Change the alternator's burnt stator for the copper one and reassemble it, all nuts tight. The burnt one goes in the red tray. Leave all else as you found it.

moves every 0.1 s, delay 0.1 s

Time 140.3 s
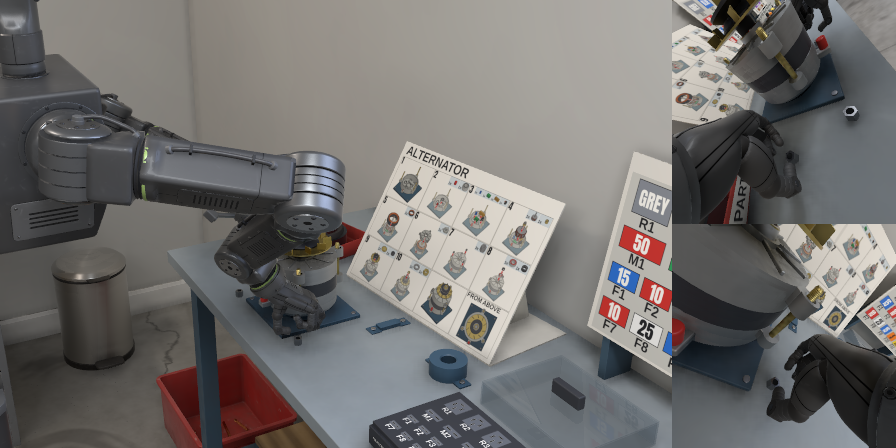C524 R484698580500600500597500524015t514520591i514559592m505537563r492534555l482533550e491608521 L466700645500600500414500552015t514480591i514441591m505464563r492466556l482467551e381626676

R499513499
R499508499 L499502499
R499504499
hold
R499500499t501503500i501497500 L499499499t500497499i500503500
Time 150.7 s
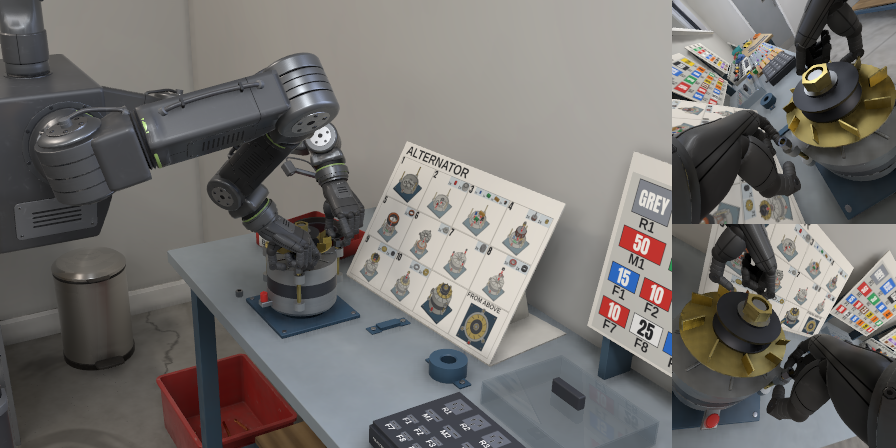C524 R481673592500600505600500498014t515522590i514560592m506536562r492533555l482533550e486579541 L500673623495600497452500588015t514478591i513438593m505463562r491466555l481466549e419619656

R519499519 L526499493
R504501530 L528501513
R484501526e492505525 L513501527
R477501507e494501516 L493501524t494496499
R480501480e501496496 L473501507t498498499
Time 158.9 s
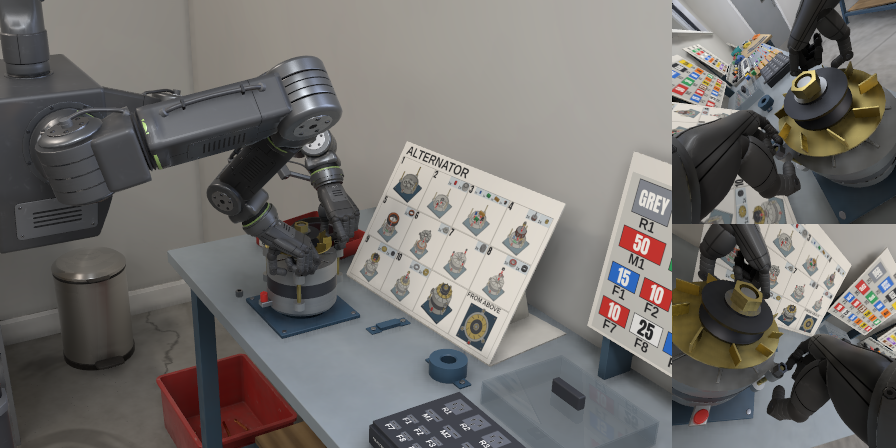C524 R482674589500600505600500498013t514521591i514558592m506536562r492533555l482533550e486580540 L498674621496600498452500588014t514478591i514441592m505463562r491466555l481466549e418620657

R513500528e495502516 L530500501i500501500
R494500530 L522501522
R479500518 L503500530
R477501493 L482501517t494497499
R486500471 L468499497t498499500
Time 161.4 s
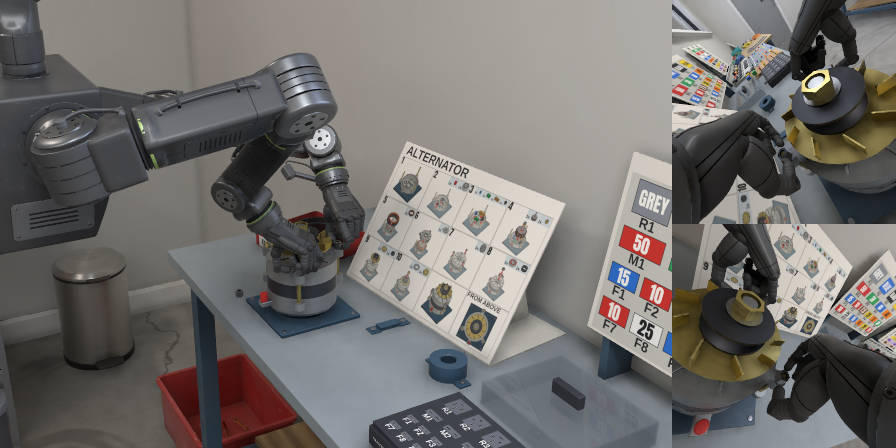C524 R483674591500600505600500498013t514521591i514557591m506536562r492533555l482533550e486579541 L501674620496600498452500588013t514478590i514443592m505463562r491466555l481466549e421620654

hold
hold
hold
L499500499
R498500497 L497500500
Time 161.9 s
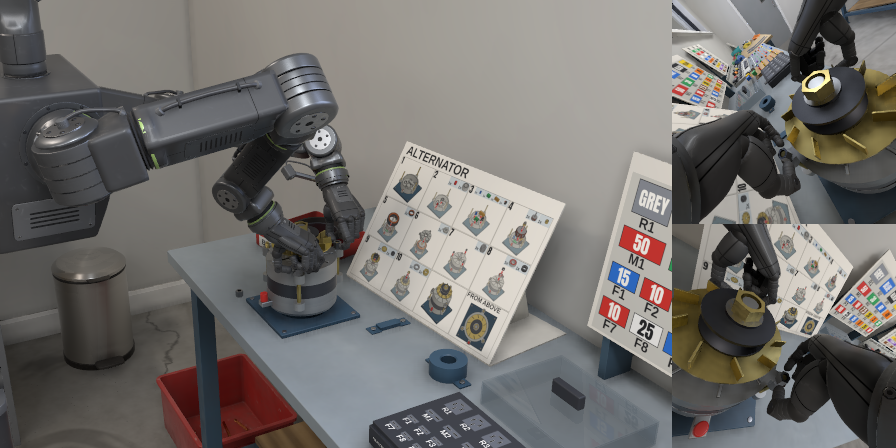C524 R483674592500600505600500498013t514521591i514557591m506536562r492533555l482533550e486579541 L501674621496600497452500588013t514478590i514443592m505463562r491466555l481466549e421620654

R492500491 L489500502
R488499484 L480499502
R499499485 L486499492
R514499493e503496490 L501499481
R519499512e499498502 L521499487
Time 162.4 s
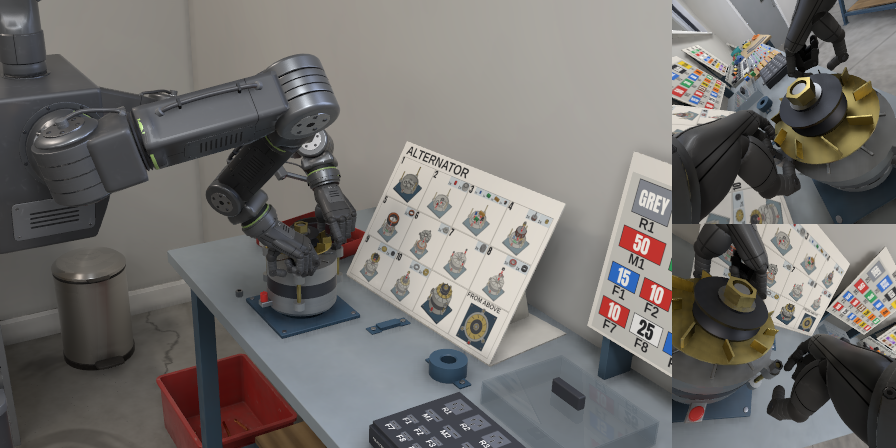C524 R482674588501600505600500498013t514521591i514557591m506536562r492533555l482533550e486579539 L497674620496600497452500588013t514478590i514443592m505463562r491466555l481466549e418621658

R512500528e495502516 L532500502501500501500
R493500528e492506524 L521500520
R478499517e493504520 L502499528
R478500492e499500503 L482500517t494497499
R486500472e504497488 L468499498t499499500
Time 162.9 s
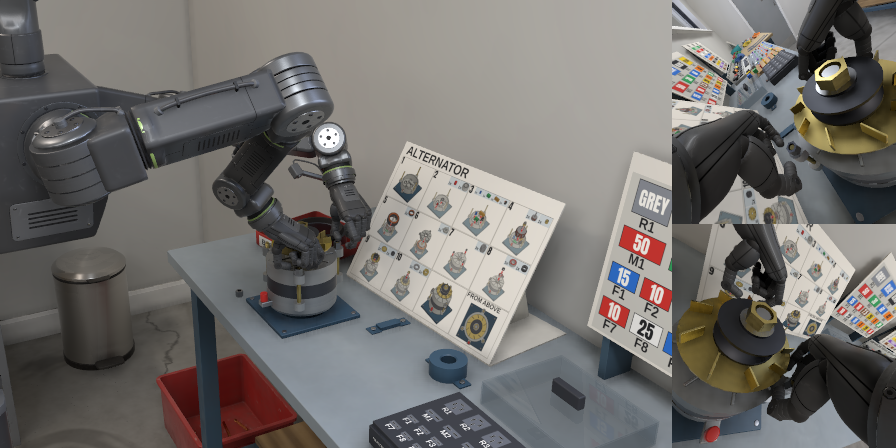C524 R482674596500600505600500498013t514521591i514557591m506536562r492533555l482533550e485580544 L504674624495600498452499588013t514479590i514443592m505463562r491466555l481466549e425619650

R505499470 L476498477
R518499477 L493498469500501500500
R519498503 L515498480i501507498
R512499526 L530499500i500502500
R494501530 L521501522
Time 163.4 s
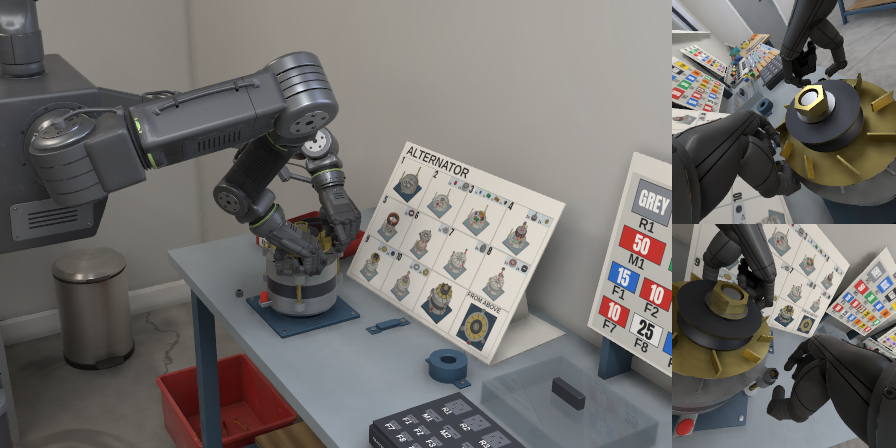C524 R485673589501600505600499498013t514521591i514557591m506536562r492533555l482533550e486578538 L500673617495600498453499588013t515479591i514443591m505463562r491466555l481466549e420620654

R480501520 L505501530i500499500
R486501501 L494501517t492497499
R499500486 L487500495t497499499e491501513
R505498483 L488497484t499500500
hold
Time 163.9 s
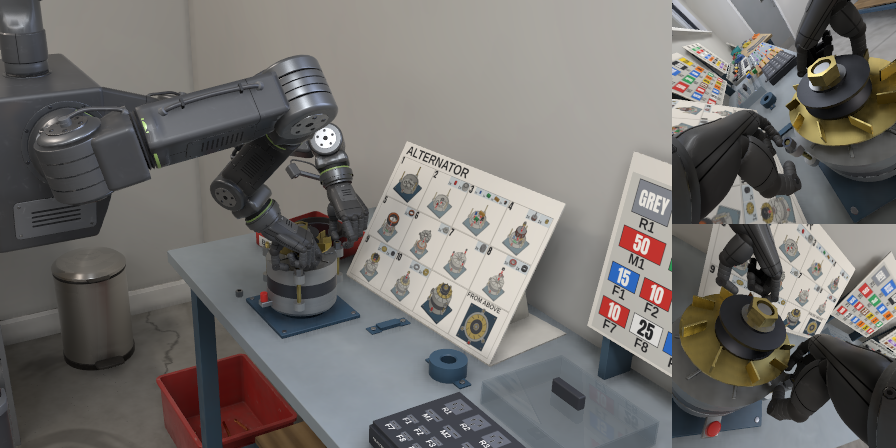C524 R483674594500600505600500498013t514521591i514557591m506536562r492533555l482533550e485580543 L502674623495600498452500588013t514478590i514443591m505463562r491466555l481466549e423620652

hold
L499500499
hold
hold
hold
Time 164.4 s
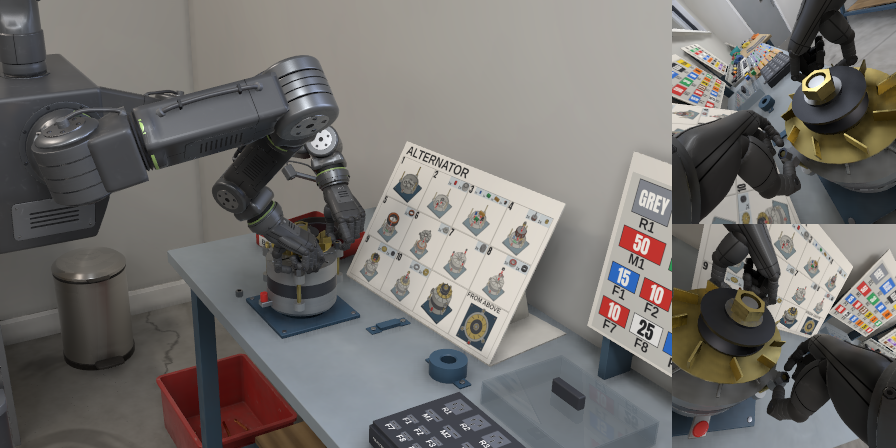C524 R484674592500600505600500498013t514521591i514557591m506536562r492533555l482533550e486580541 L501674621495600498453500588013t514478591i514442591m505463562r491466555l481466549e422620653

R499499498500494500500 L498499499500492500500
R499499499500487500500 L498499500500485500500
R499500499500482500500 L499500500500479500500
R499500500500480499500 L499500500501478500500
R500500499501480499500e505501484 L498500499501477500500
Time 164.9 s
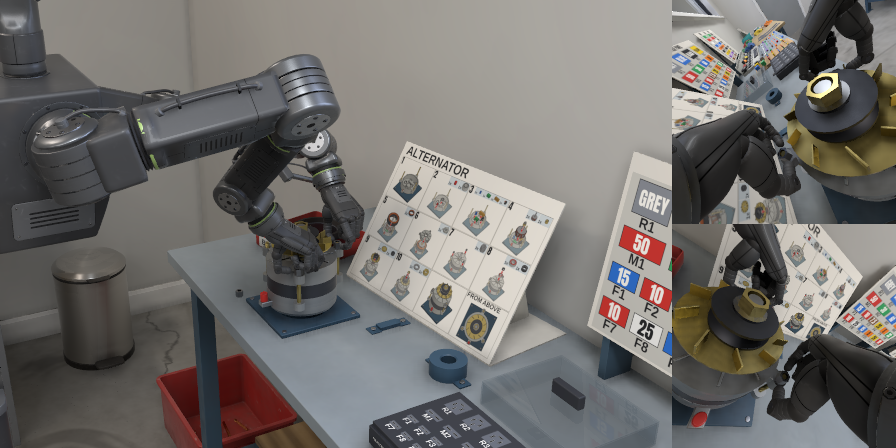C524 R483674592500600505599500512013t514521591i514557591m506536562r492533555l482533550e486579539 L501674621496600497439499579013t514478591i514442591m505463562r491466555l481466549e419620656

R499499499501480499500e507506479 L498499499501477501500
R499499499501480499500e509511473 L498499499501477501500
R499500499500480499500e509513472 L499499499501477500500e496492508
R500500499500479499500e507514473 L499499499501477500500
R500500499500479499500e506513473 L499499500501477500500
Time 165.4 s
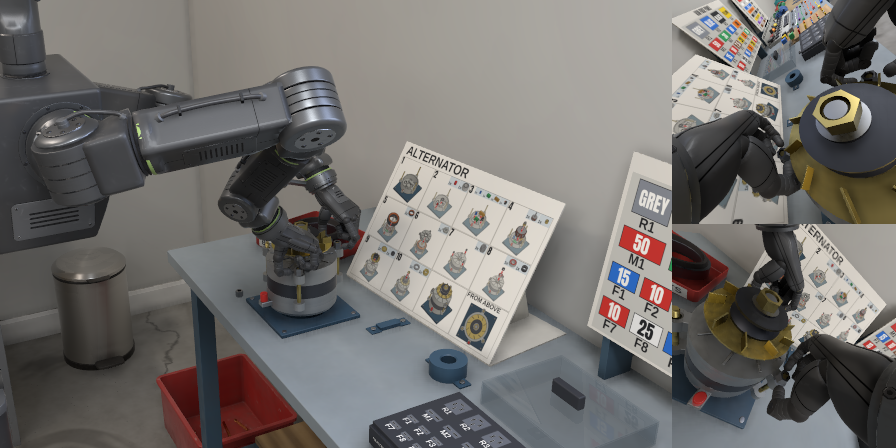C524 R483674592500600505592498540013t514521591i514557591m506536562r492533555l482533550e489581530 L501674621495600498417497555013t514478591i514442591m505463562r491466555l481466549e415618661

R499499500500479499500e506512471 L499499500500477500500
R499499500501481499500e504512475 L499499500500478500500
R499499499501487499500 L498499499500484500500
hold
R499500499500497500500
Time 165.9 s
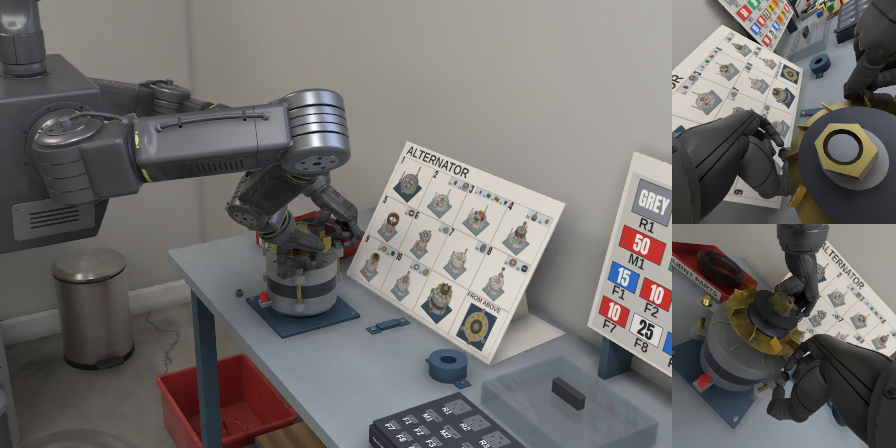C524 R484674592500600506579497562013t514521591i514557591m506536562r492533555l482533550e491586520 L501674621496600497404497529013t513478591i514442591m505463562r491466555l481466549e414616663

R498500500500499500500t500502500i500497500 Lt502497500i500503500l501501501
Rt500505500i500495500 Lt502495500i501505500
hold
R499499499i500495500 Li500505500
Ri501495500 Li500505500
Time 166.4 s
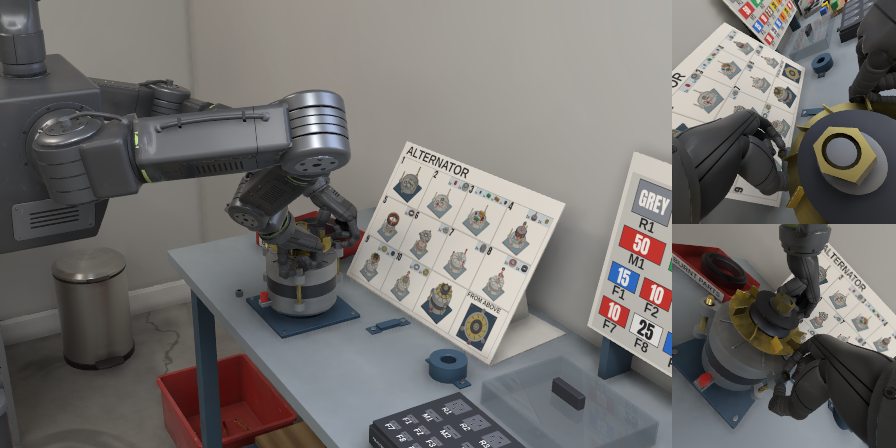C524 R484674592500600506578497563007t514525591i515553592m506536562r492533555l482533550e491586519 L501674621496600497404497528006t514474591i515447591m505463562r491466555l482467550e414616663

Rt500502500i500499500 Lt500499500i500505500
Rt500502500i500501500 Lt500498500i500499500
Rt501503500 Lt500502499i500501499
Rt500503500 Lt502489494i503512493m500500499r500500499l500500499
Rt500504500 L499500500t503479486i505522484m500500497r500500497l500500498
Rt500505497i501493497 Lt504479486i503522483l501500498
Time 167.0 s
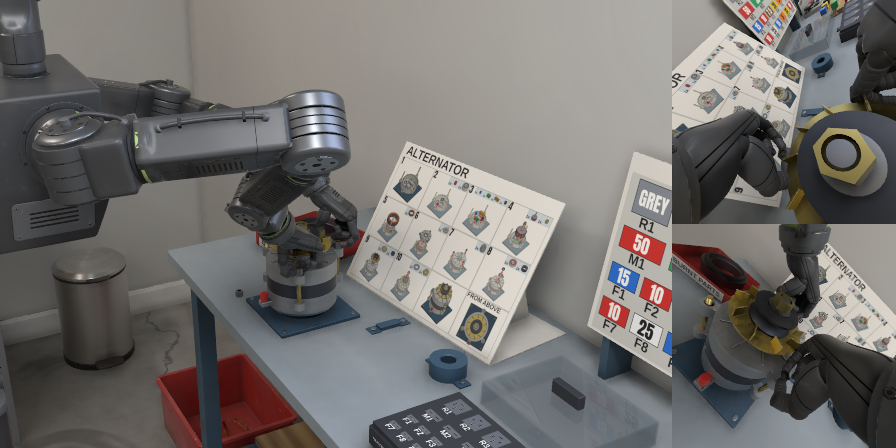C524 R484674592500600506578497563003t515529591i515553592m506536562r492533555l482533550e491586519 L501674621496600497404497527003t514472589i517450592m505463562r491466555l482467550e414616663

Rt503517489i504482489m500500498r500501498l500500498 Lt504477484i501523481m500500497l501500498
Rt504525479i506475479m500500497r500500497 Lt506475481i504526477m500500497r500500498l501500498
Rt505527476i507474476l501500498 Lt507473479i506526475r500500498
Rt505528476i507473476m500500497r500500498l501501498 Lm500500497r500500498l500500498
Rr500500498 Lt507474479r500500498l500500498
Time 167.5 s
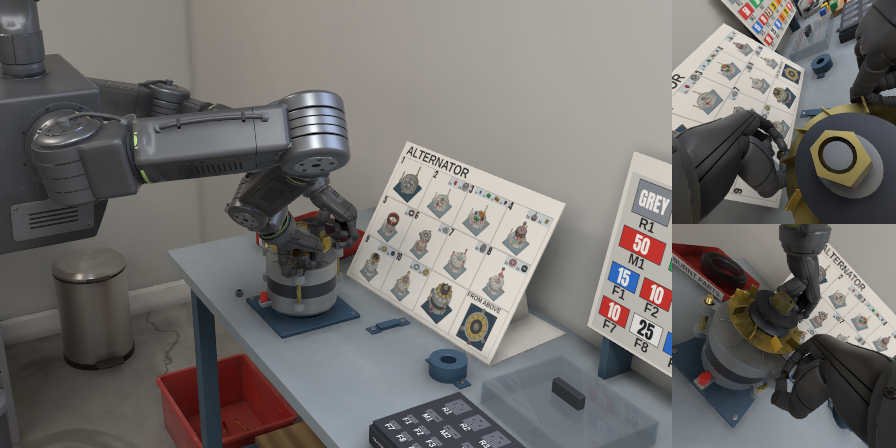C524 R484674591500600506578497563001t515531590i515552592m506536560r492534553l482533548e491586519 L501674620496600497404497528002t512471590i516450592m505463557r492466551l483467547e414616663

R500500501500501500500i507472475m500500497r500500498l500500498
R500500501500504500500r500500498l500500498e501508498 L500500502500504501500m500500498r500499498l500499498
R500500501500508500500e501511500 L500500501500508501500
R500500501500510501500m500500497r500500498l500500498 L500500501500511500500
R500500501500512501500 L500500501500511500500
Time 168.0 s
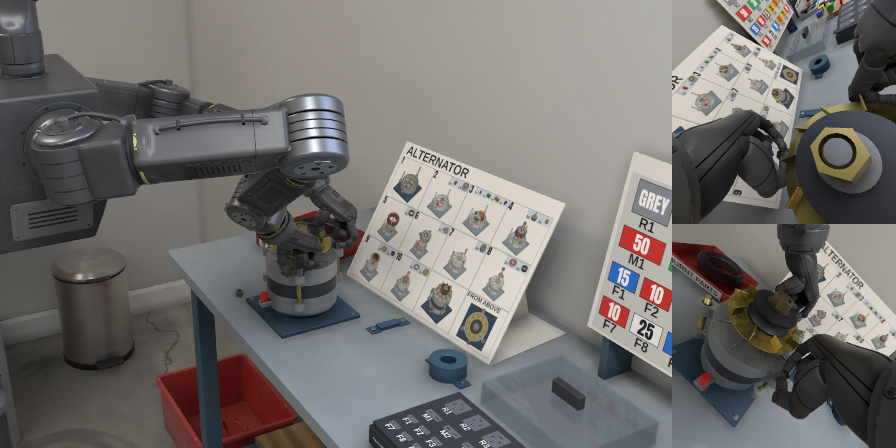C524 R483674591500600506580497560000t514532590i515552592m506536556r492534550l482534545e492588519 L501674620495600497405497531001t513470590i516449592m505463554r492466549l482466544e415616662

R500500500500512501500 L500500501500512500500m500499499r500499499l500499499
R500500500500513500500m500501499r500501499l500501499 L500500501500512500500
R500500500500512500500 L499500500500512500500
R500500500500512500500 L499500500499512499500
R501500499500512501500 L499500500499512499500
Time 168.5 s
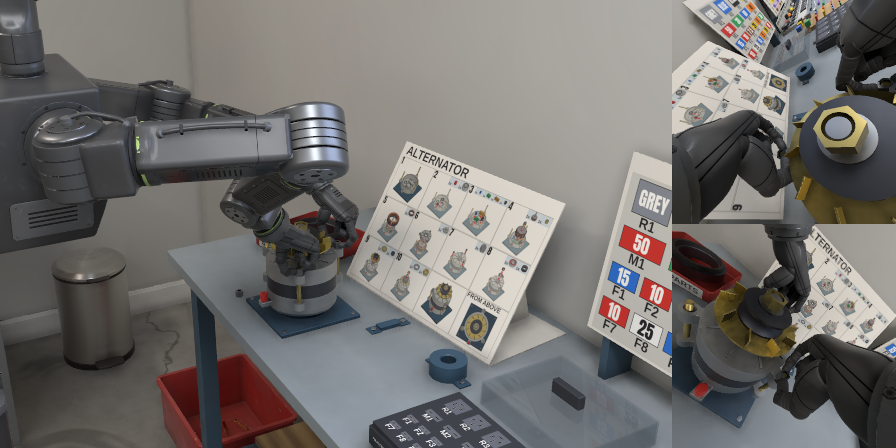C524 R483674592500600506589498546000t513532590i515552592m506537553r492534548l482535544e492590521 L501674621495600498412497547002t514470590i515449592m505462553r492465548l482465543e415617662

R501500499500513501500r500501499 L499500500499512499500
R501500499500513501500 L499500499500512500500
R501500499500513500500e499503510 L499500499500512500500
R501500498500513500500e498499513 L499500499500513500500
R501500498500513500500 L499500499499513500500
